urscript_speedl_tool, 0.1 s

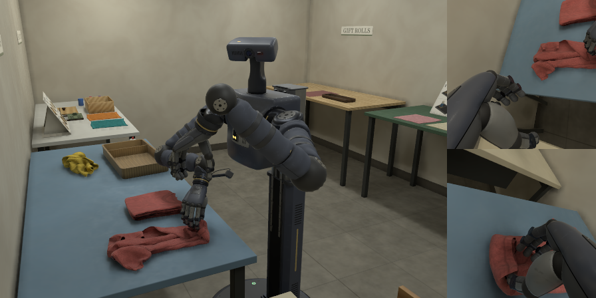R -98 672 1269, -3 100 -9, -29 -10 -95, 38, tips 15 20 124, 21 74 125, 4 72 125, -12 69 122, -28 73 110. L -76 363 952, 9 100 -5, 89 -10 -45, 60, tips 15 -9 124, 21 -84 126, 4 -85 125, -12 -85 121, -26 -83 111. Base. Camera 724, 0 30 96, 100 1 0

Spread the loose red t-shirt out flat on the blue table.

speedl(in_tool([0.003, -0.004, -0.029, 0.00, 0.00, 0.00]), a=5) # right
rq_move(151) # right
set_thumb([-0.002, -0.026, 0.002]) # right
set_index([-0.009, 0.031, -0.003]) # right
set_middle([-0.001, 0.036, -0.001]) # right
set_ring([0.004, 0.032, -0.003]) # right
set_little([0.003, 0.046, -0.001]) # right
speedl(in_tool([0.000, 0.000, 0.000, 0.00, 0.00, 0.00]), a=5) # left
rq_move(95) # left
set_thumb([0.000, 0.000, 0.000]) # left
set_index([0.000, 0.000, 0.000]) # left
set_middle([0.000, 0.000, 0.000]) # left
set_ring([0.000, 0.000, 0.000]) # left
set_little([0.000, 0.000, 0.000]) # left
set_base([0.000, 0.000, 0.00])
